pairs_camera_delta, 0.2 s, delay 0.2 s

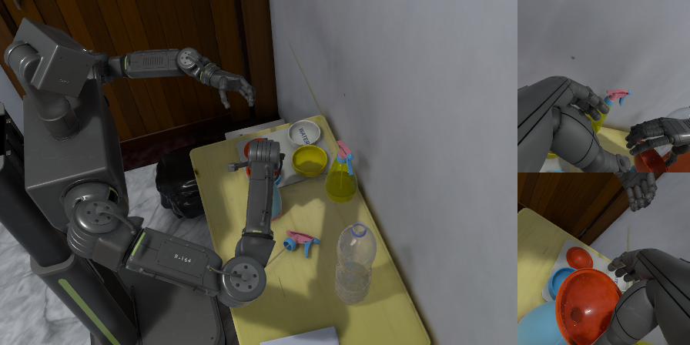R 12 -14 1457, 8 58 81, -2 -81 58, 81, tips 13 -17 99, 18 97 100, 3 98 100, -10 99 97, -24 96 80. L -54 -192 1516, 26 87 -43, -97 25 -8, 52, tips 13 -7 105, 18 -71 106, 4 -71 106, -10 -71 102, -23 -75 91. Base. Camera 2083, -8 -58 -81

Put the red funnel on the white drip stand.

R: position x=+0 y=+3 z=+4 rotation rx=+0.0 ry=+0.1 rz=+0.0 grip=-1 thumb thumb_x=+0 thumb_y=-2 thumb_z=-1 index index_x=+0 index_y=+1 index_z=-1 middle middle_x=+0 middle_y=+1 middle_z=+0 ring ring_x=+0 ring_y=+0 ring_z=+0 little little_x=+0 little_y=+0 little_z=+0 | L: grip=-15 thumb thumb_x=+0 thumb_y=-9 thumb_z=+0 index index_x=+0 index_y=+7 index_z=+0 middle middle_x=+0 middle_y=+8 middle_z=+0 ring ring_x=+0 ring_y=+7 ring_z=+0 little little_x=+0 little_y=+9 little_z=+1 | base forward=+0 left=+0 turn_left=+0.0
